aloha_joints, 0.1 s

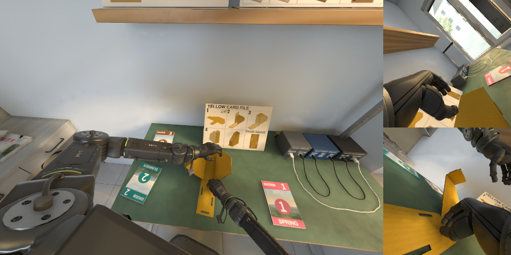R joints 14 25 -63 85 -5 -4 30, 412 39 18, 31 40 -86, 53 68 50, 4, tips 13 32 104, 18 48 105, 3 49 105, -10 49 102, -23 51 92. L joints 54 52 -89 112 -24 -14 86, 484 48 206, 36 -44 -82, -52 64 -57, 31, tips 13 -18 105, 17 -61 105, 3 -61 105, -10 -62 102, -23 -63 92. Torso joints 841. Base. Head 22 44. Camera 126 30 735, 66 27 -70, 37 -93 0
[0.936, 0.903, -1.561, 1.951, -0.413, -0.236, 1.499, 0.38, 0.013, -0.018, 0.105, 0.017, -0.061, 0.105, 0.003, -0.061, 0.105, -0.010, -0.062, 0.102, -0.023, -0.063, 0.092, 0.239, 0.430, -1.096, 1.481, -0.082, -0.071, 0.532, 0.05, 0.013, 0.032, 0.104, 0.018, 0.048, 0.105, 0.003, 0.049, 0.105, -0.010, 0.049, 0.102, -0.023, 0.051, 0.092, 0.841, 0.000, 0.000, 0.000, 0.382, 0.774]

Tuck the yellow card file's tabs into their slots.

[1.045, 0.971, -1.625, 1.878, -0.354, 0.031, 1.513, 0.74, 0.013, -0.001, 0.105, 0.017, -0.078, 0.105, 0.003, -0.078, 0.105, -0.010, -0.079, 0.102, -0.023, -0.078, 0.090, 0.237, 0.416, -1.094, 1.453, -0.087, -0.059, 0.529, 0.34, 0.014, 0.008, 0.107, 0.018, 0.048, 0.105, 0.003, 0.049, 0.106, -0.010, 0.050, 0.102, -0.023, 0.051, 0.092, 0.840, 0.000, 0.000, 0.000, 0.382, 0.774]
